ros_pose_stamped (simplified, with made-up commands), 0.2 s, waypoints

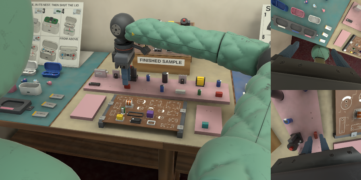R 804 -55 872, 0 0 -100, -99 10 0, 25. L 679 293 1086, 0 0 -100, 0 -100 0, 110. Camera -57 -213 1350, 85 12 -52, 12 -99 -4
right_pose: {position: {x: 0.8044, y: -0.0549, z: 0.8715}, orientation: {x: -0.670, y: 0.742, z: 0.000, w: 0.002}}
right_gripper: {position: 0.0254}
left_pose: {position: {x: 0.6792, y: 0.2933, z: 1.0861}, orientation: {x: -1.000, y: 0.000, z: 0.001, w: 0.000}}
left_gripper: {position: 0.1100}

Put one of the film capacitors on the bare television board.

right_pose: {position: {x: 0.8045, y: -0.0543, z: 0.8681}, orientation: {x: -0.667, y: 0.745, z: 0.000, w: 0.001}}
left_pose: {position: {x: 0.6794, y: 0.2934, z: 1.0859}, orientation: {x: -1.000, y: 0.000, z: 0.001, w: 0.000}}
